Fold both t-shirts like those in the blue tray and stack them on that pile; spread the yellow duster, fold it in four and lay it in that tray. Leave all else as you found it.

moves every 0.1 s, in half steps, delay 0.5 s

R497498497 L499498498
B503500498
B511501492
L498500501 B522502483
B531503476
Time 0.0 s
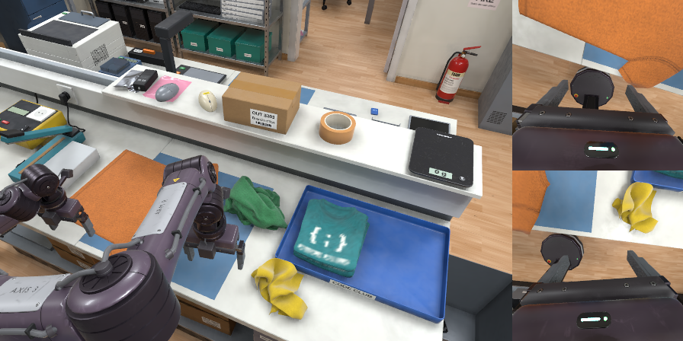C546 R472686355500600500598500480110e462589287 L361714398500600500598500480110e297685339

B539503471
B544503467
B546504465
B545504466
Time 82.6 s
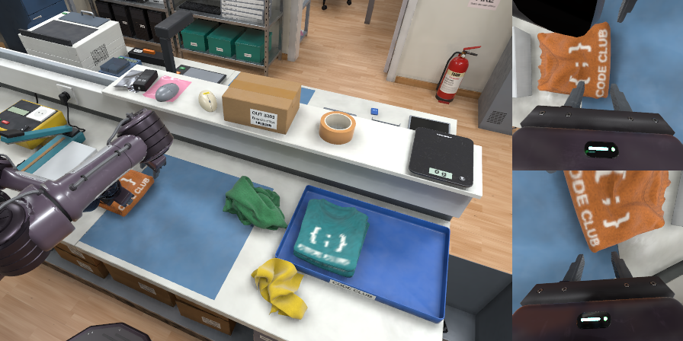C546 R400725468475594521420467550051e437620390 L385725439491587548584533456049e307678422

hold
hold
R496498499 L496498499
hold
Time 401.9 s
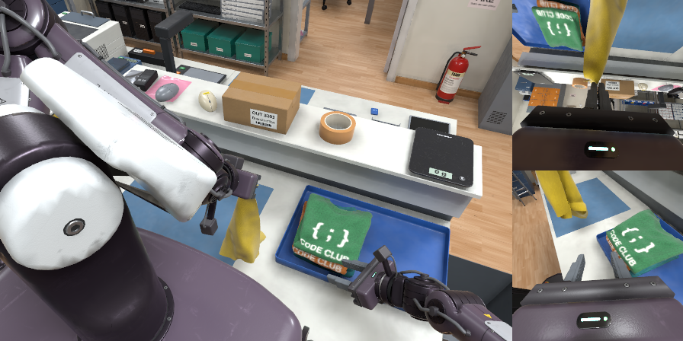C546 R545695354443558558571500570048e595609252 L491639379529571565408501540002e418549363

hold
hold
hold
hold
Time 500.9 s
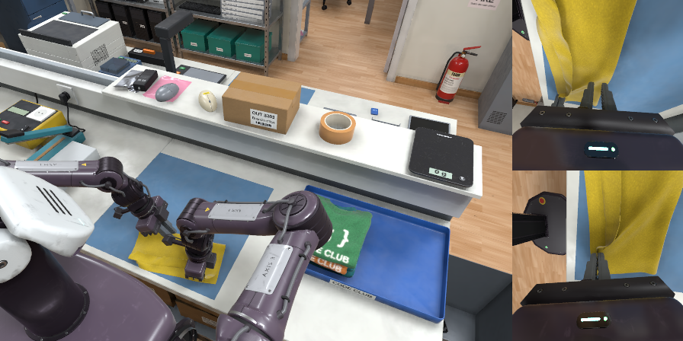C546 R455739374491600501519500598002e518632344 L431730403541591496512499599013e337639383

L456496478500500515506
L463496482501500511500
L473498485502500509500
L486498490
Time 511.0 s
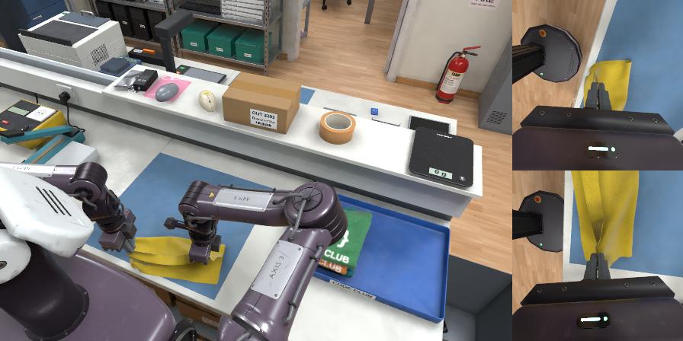C546 R459724379492599507516494599002e523622340 L404723387508600503516496599002e330631377

hold
hold
hold
hold
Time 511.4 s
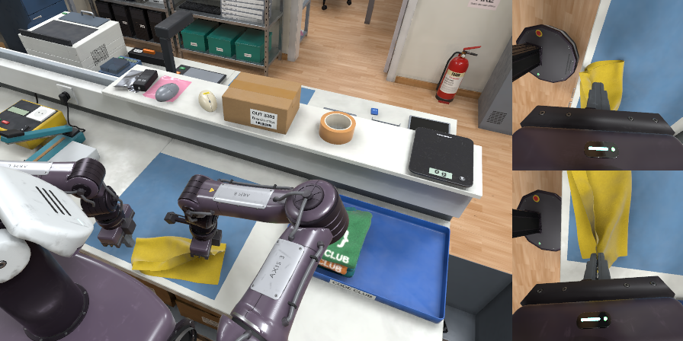C546 R460720381492599508515493599002e523620340 L404720389508600506515493599000e329631376

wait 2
L504502491494496500511
L508504484487490501525
L512508478485488500500
L514510477484486500538
L514512477481486501500
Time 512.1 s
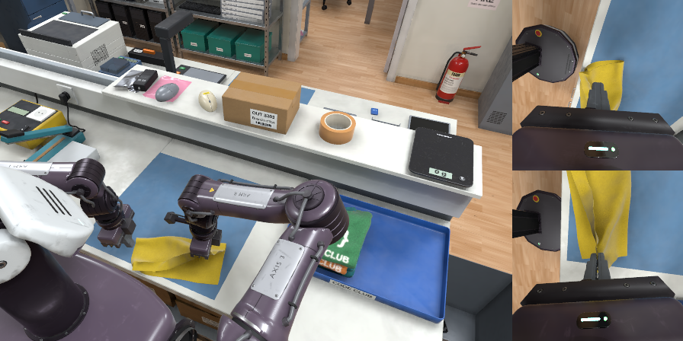C546 R460720381492599508515493599002e523620339 L404720389508599506515492599000e329631376

L512514478479486501530
L512516478479488501500
L511516482481490501504
L508516486484494500500
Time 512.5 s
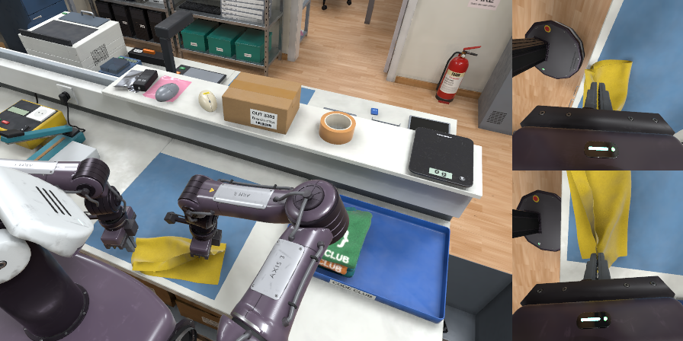C546 R460720381492599508515493599002e523620339 L406722386507600498508502600010e331631378

L506518491486498498500
L505522495486500498500
L504524499488500499500
L502524500494500500500
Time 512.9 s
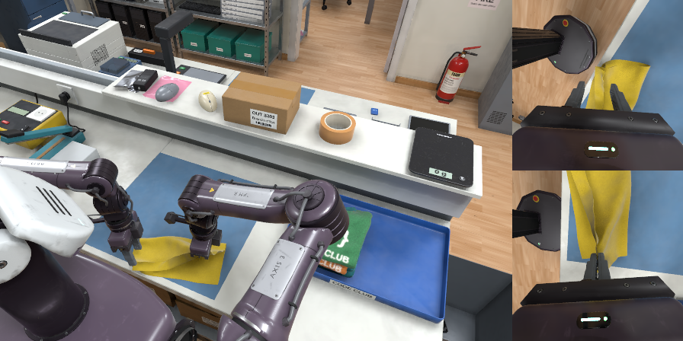C546 R460720381492599508515493599002e523620340 L409725382508599485499515599048e335632381

L500522498e512502509
L501520496
L500518498
L499516496
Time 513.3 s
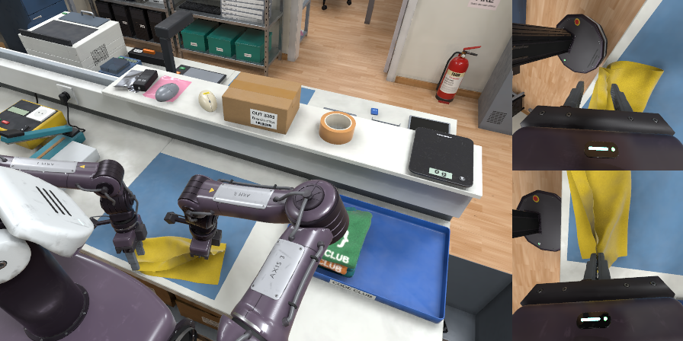C546 R460720381492599508515493599002e523620340 L410729381508596473496527596050e338634384

L501512496
hold
hold
hold
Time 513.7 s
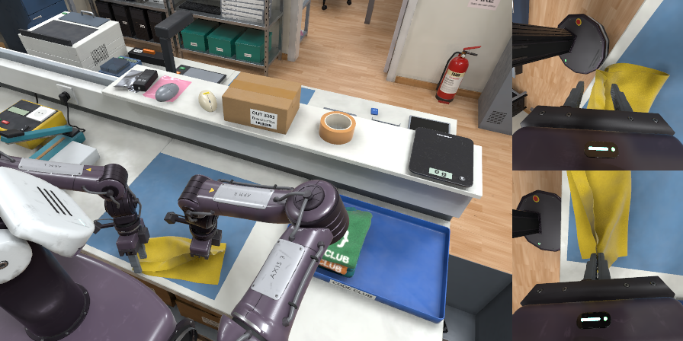C546 R460720381492599508515493599002e523620339 L410735381508595470496530595050e340635385

hold
hold
hold
L501498496
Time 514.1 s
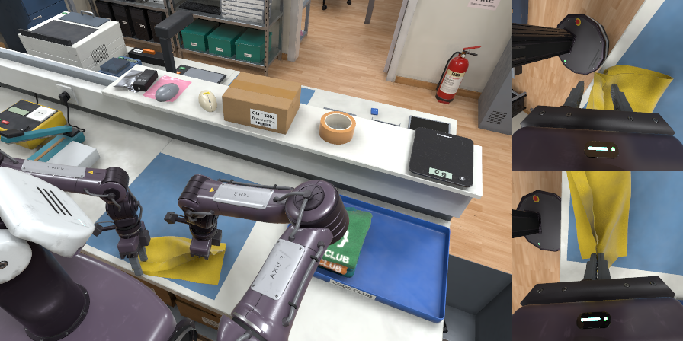C546 R460720381492599508515493599002e523620339 L410737381508595470496530595050e341636386

L500498492
L501498488
L502498486
L502498486
L502498486
L501496488504500501500
L501494488508500500500
L501494488512500501500
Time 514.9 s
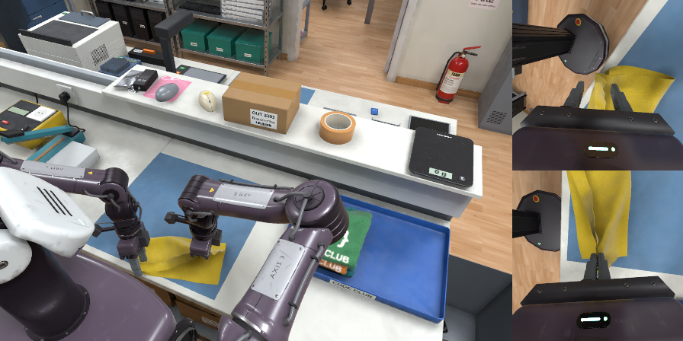C546 R460720381492599508515493599002e523620339 L410737380508595470496530595050e341636385

L501494488515500500500
L501494490516500500500
L501496490518498501500
L501498490518500501500
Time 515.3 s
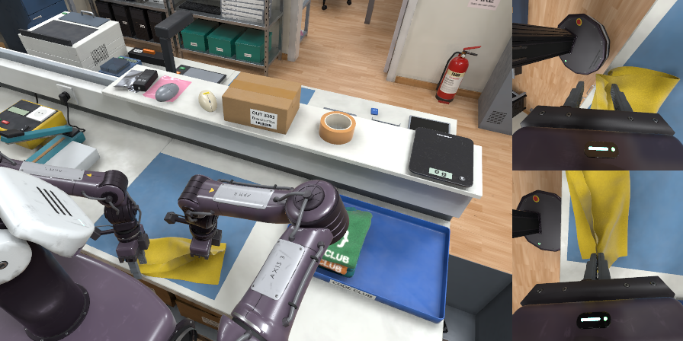C546 R460720381492599508515493599002e523620339 L410737377508595471496529596050e340636385

L502500492516500502500
L501500494512500501500
L501498494508500500500
L501498494506500500500
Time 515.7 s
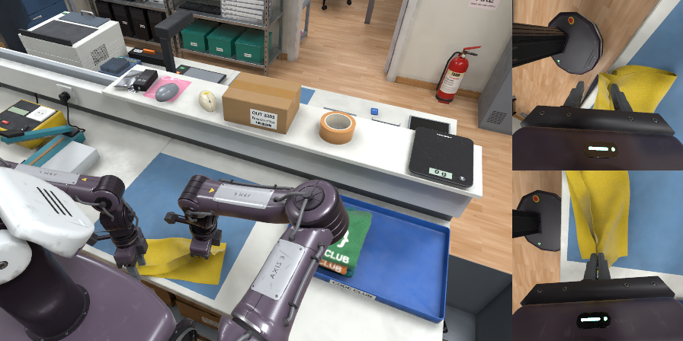C546 R460720381492599508515493599002e523620339 L410736375508598480496520598050e338636384

hold
hold
hold
L500500500
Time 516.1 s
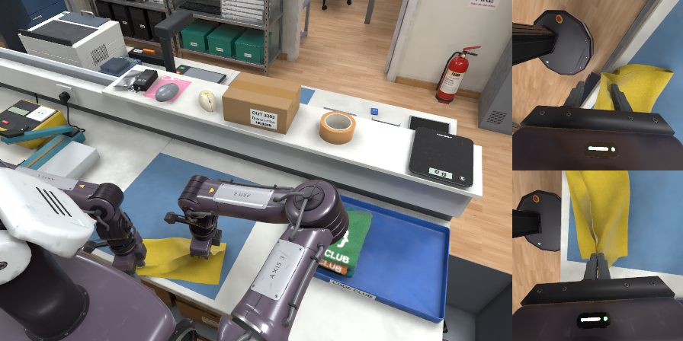C546 R460720381492599508515493599002e523620339 L411736374507600493496507600050e339636384

L500502502
L498504501502500500500
L498504501504500501500
L500506500504500501500
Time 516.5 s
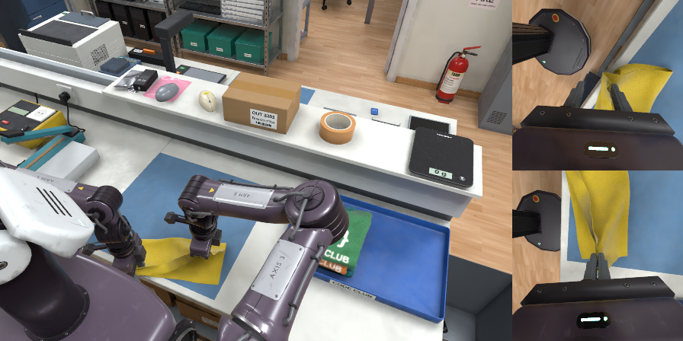C546 R460720381492599508515493599002e523620339 L411736373508600496496504600050e339636384

L500506498
L500508498502500500500
L500508498504500499500
L501508496
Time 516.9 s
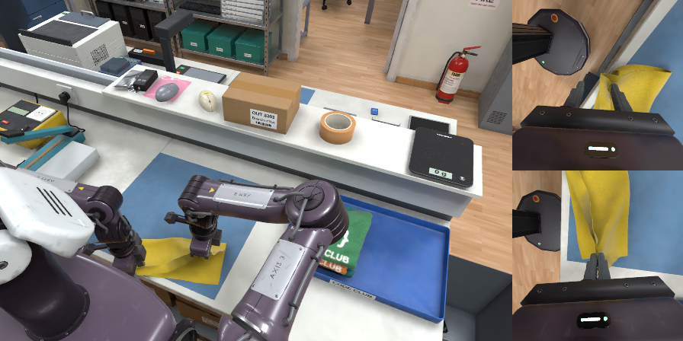C546 R460720381492599508515493599002e523620339 L410737374507600497496504600050e339637384

L499508496502500500500
L499508498
L500506498502500500500
hold
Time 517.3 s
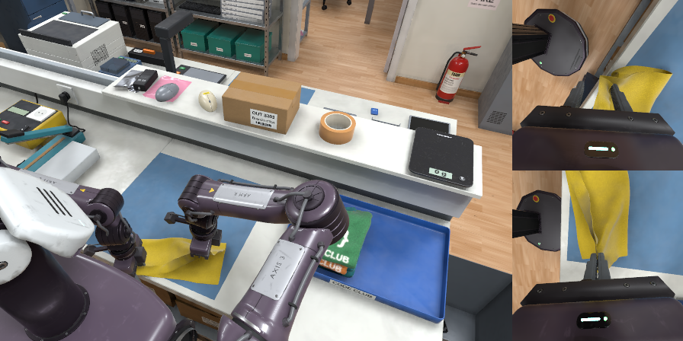C546 R460720381492599508515493599002e523620339 L410739375507600499496502600050e339637384

hold
hold
hold
L500500498502500500495
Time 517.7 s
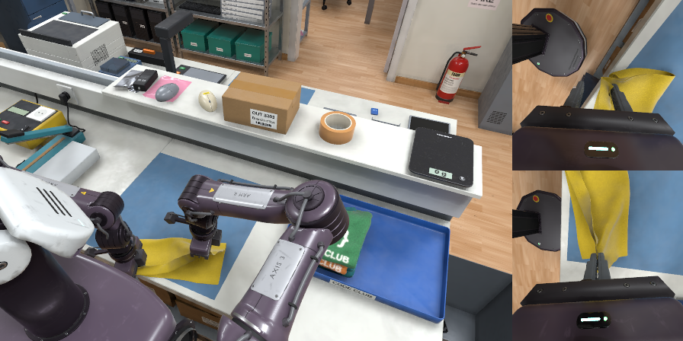C546 R460720381492599508515493599002e523620339 L410741375507600500496500600050e340638385

L500500498504500499490
L500500498506500500500
L502500500506500500488
L501502502506500501500
L500502502506500501495
L500500502506500500500
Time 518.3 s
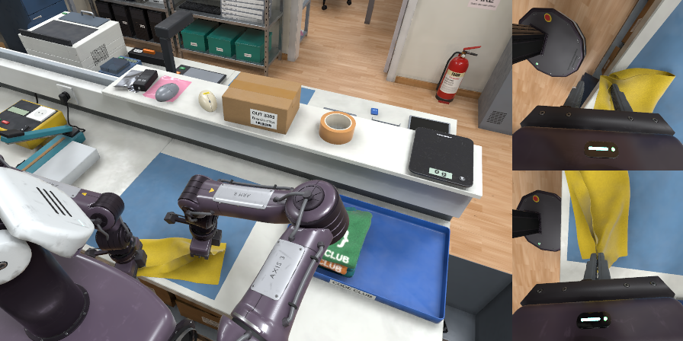C546 R460720381492599508515493599002e523620339 L410741375507600502496499600050e340639385

L501500502506500500495e509492504
L501500502e509492506
L501498504502500500495e501498502
L499498504
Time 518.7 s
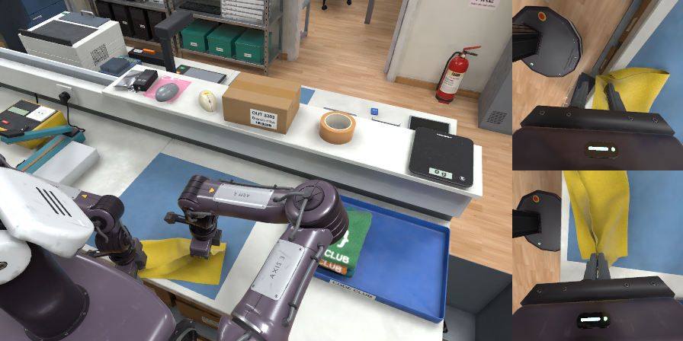C546 R460720381492599508515493599002e523620339 L410741375507600506496494600030e340639385

L500498502500500500492
L501498502
L501498504500500500497
L501498504
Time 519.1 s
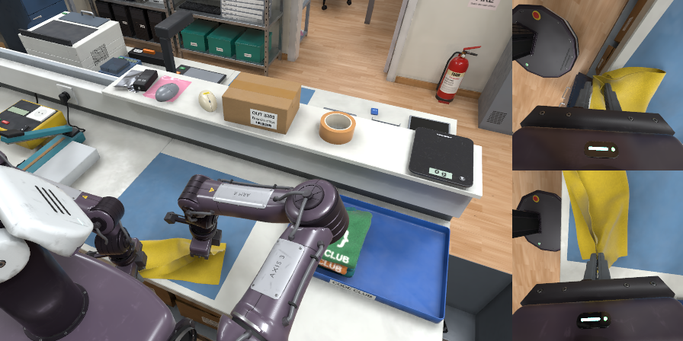C546 R460720381492599508515493599002e523620340 L410741376507599510496491599020e341638386

L501500504500500500497
L501500502
L501500502500500500495
L501498502
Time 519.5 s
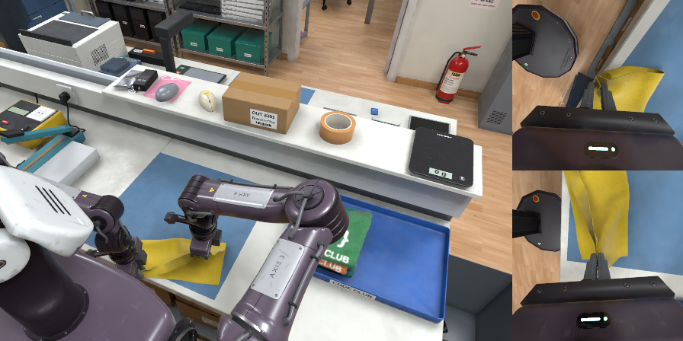C546 R460720381492599508515493599002e523620340 L410741377507599509496491599009e341638385

L499498504
L499498504
L501498502
L501498502
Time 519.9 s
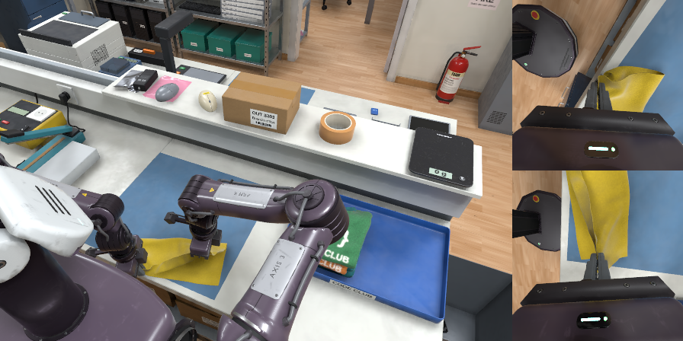C546 R460720381492599508515493599002e523620340 L410741379507599509496491600002e340638385

hold
hold
hold
hold
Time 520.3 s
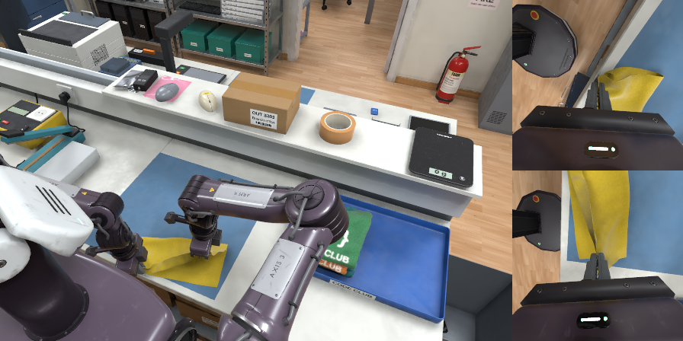C546 R460720381492599508515493599002e523620340 L410741380507599509496491600002e340638385

L497488503500504500500
R502500499 L493478511500508500500
R504498499 L490470516500512502500
R506498501 L489462520500512502500
R507498504 L490456522498512501500
R507498504 L492452525498514500500
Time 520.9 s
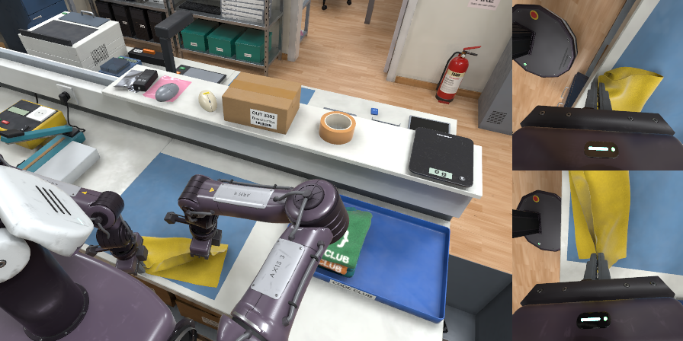C546 R460720381492599508515493599002e523620340 L410741380507599509496491600002e340638385

R507498504 L492450525500514500500
R507496506 L494448525500510500500
R506496508 L496448524500506502500
R506494508 L501450521500504502500
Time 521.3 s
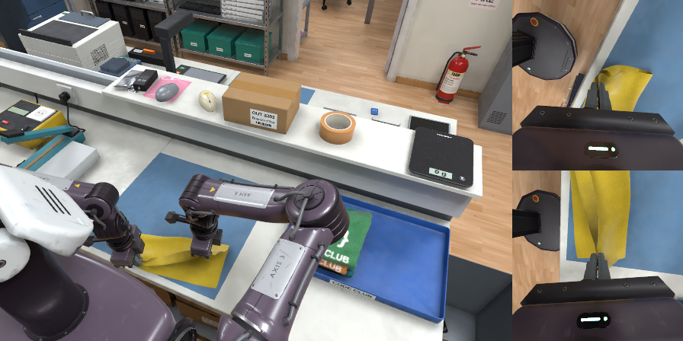C546 R460720381492599508515493599002e523620339 L408735384507599508504491600002e336635382

R507482512 L503450521502502500500
R508466517504500499500 L502448523
R507452520 L504444524504500499500e502478499
R507442522507500498500 L505442522506500500500e506472500
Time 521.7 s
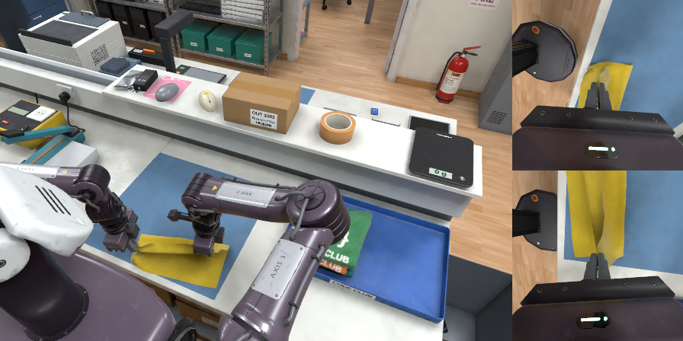C546 R462720383492599508515493599002e523620339 L406724390509599507513492599002e331632378

R509434523507500498500 L505440522508500500500e505466497
R509430523509500498500e495460486 L505442520508500500500e505464497
R507430520509500498500 L504444517508500500500e505464495
R505432520509500498500 L504442516508500500500e503466495
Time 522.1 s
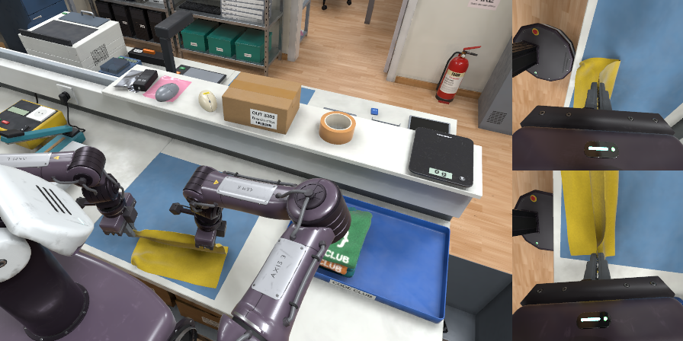C546 R463716386492599509515492599002e523618339 L406713396509599507515492599002e330629377

R506438516509500498500 L503444513508500500500e502468492
R507442512509500498500 L503444511509500498500e503466488
R506442508509500498500 L504442509511500499500e502464486
R504440507511500499500 L504438509511500499500e503464486
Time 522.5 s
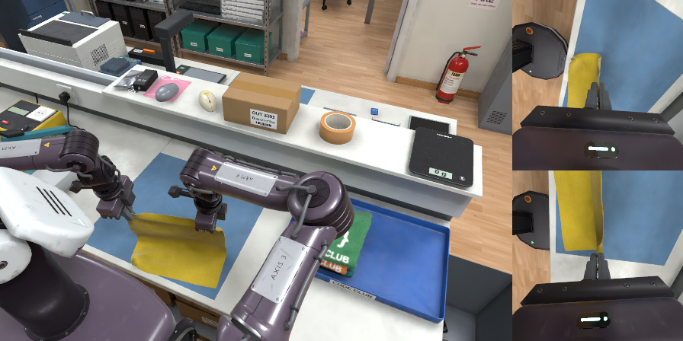C546 R464704391493599513515488598002e523610336 L407702401509599512515487598002e330622375

R504440507511500499500 L502438507511500499500e505470487
R504440507511500499500 L502440507513500499500e505476489
R504446507511500499500 L504446507513500499500e504480491
R505452505511500499500 L503452505510500501500
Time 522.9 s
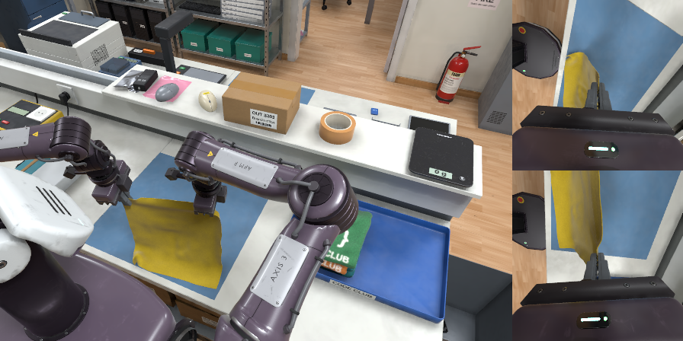C546 R465688396494598521515480597002e523603333 L407688405511598519514480597002e330615373

R503462503509500498500 L503462503508500500500
R502470500507500498500 L502470500506500500500
R502484499 L500482500
R500494498 L500494498
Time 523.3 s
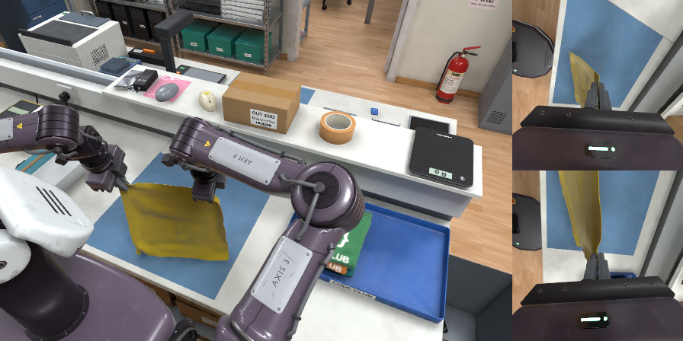C546 R466675399495596528514473595002e523598329 L408675407512596527514472595002e329609369

hold
hold
hold
hold
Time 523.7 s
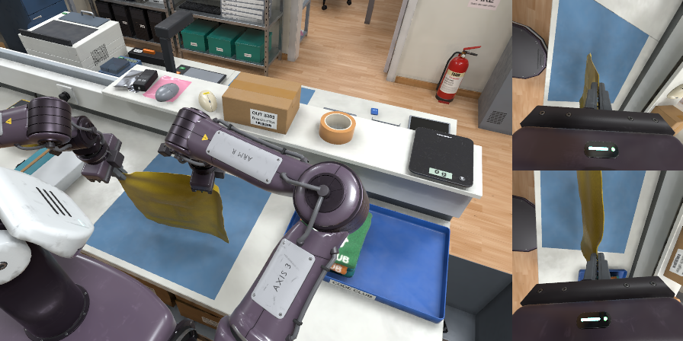C546 R466667400496594534514466593002e523594326 L408667408512594533514466593002e330606368

hold
hold
hold
hold
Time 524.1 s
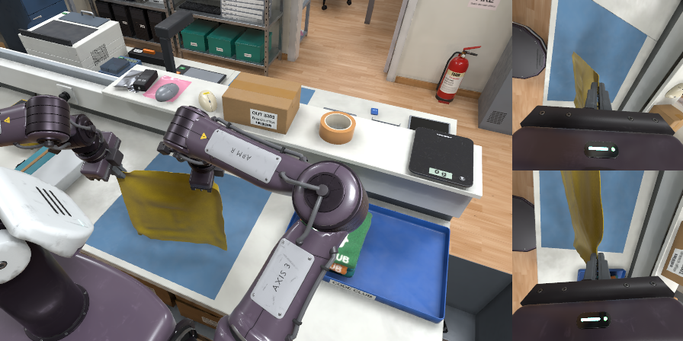C546 R466666400496594535514466593002e523594326 L408666409512594533514465593002e330606368

hold
hold
hold
hold
